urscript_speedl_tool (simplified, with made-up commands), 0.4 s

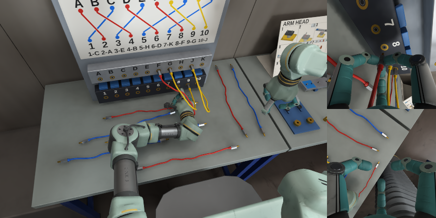R 416 609 440, 14 99 3, 22 0 -97, 42, tips 0 -29 133, 25 14 133, -25 14 133. L 108 779 628, -10 22 97, -15 -97 20, 9, tips 0 13 133, 11 -7 134, -10 -6 133. Base. Camera 1698, 3 82 57, 100 -3 0

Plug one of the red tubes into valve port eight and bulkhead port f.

right: speedl(in_tool([0.000, 0.000, 0.000, 0.00, 0.00, 0.00]), a=5)
right: rq_move(179)
right: set_thumb([0.000, 0.000, 0.000])
right: set_index([0.000, 0.000, 0.000])
right: set_middle([0.000, 0.000, 0.000])
left: speedl(in_tool([0.022, 0.018, -0.175, 0.31, 0.03, -0.04]), a=5)
left: rq_move(255)
left: set_thumb([0.000, -0.003, -0.002])
left: set_index([-0.002, 0.002, -0.002])
left: set_middle([0.000, 0.000, 0.000])
set_base([0.000, 0.000, 0.000])
